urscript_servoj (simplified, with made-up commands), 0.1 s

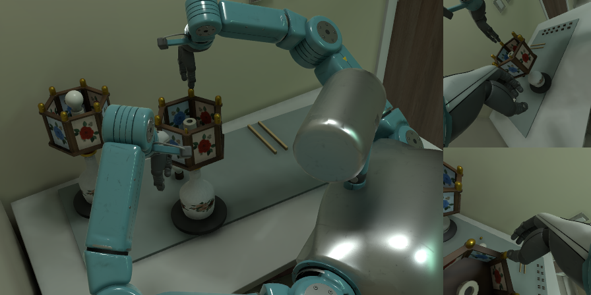R joints 151 13 -97 65 88 -110 89, 612 -135 367, 4 4 -100, 70 -72 0, 24, tips 14 27 124, 24 66 125, 6 67 125. L joints 121 42 -54 101 106 -94 8, 497 140 314, 0 0 -100, -50 87 0, 24, tips 15 -27 124, 24 -66 125, 6 -66 125. Torso joints 116. Base. Camera 2 682 927, 43 -67 -60, -86 -51 -5
right: servoj([2.6388, 0.2219, -1.6859, 1.1315, 1.5275, -1.9224, 1.5604])
right: rq_move(191)
right: set_thumb([0.014, 0.027, 0.124])
right: set_index([0.024, 0.066, 0.125])
right: set_middle([0.006, 0.067, 0.125])
left: servoj([2.1163, 0.7273, -0.9390, 1.7663, 1.8491, -1.6343, 0.1434])
left: rq_move(192)
left: set_thumb([0.015, -0.027, 0.124])
left: set_index([0.024, -0.066, 0.125])
left: set_middle([0.006, -0.066, 0.125])
set_torso([0.116])
set_base([0.000, 0.000, 0.0000])

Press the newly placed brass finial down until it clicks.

right: servoj([2.6149, 0.2382, -1.6915, 1.1831, 1.5212, -1.9103, 1.5970])
right: set_thumb([0.015, 0.027, 0.124])
right: set_middle([0.006, 0.066, 0.125])
left: servoj([2.1167, 0.7221, -0.9419, 1.7568, 1.8465, -1.6353, 0.1386])
left: set_middle([0.006, -0.067, 0.125])
set_torso([0.115])
set_base([0.000, 0.000, -0.0001])
